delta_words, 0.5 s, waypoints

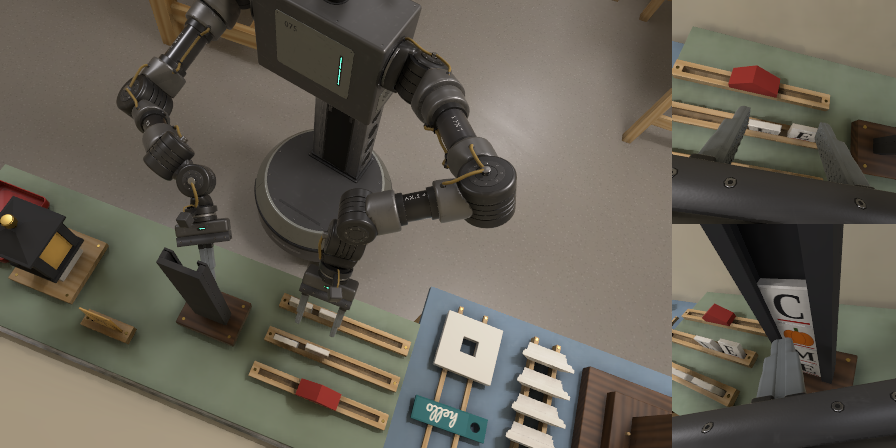R -199 1041 338, 15 49 -86, -99 5 -14, 0. L 36 1044 237, -24 74 -63, -94 0 35, 68. Base. Camera 1227, 7 91 41, 100 -7 0

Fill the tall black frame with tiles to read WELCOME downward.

R right 0 tipaway 0 L right 17 down 97 near 8 tipaway 0
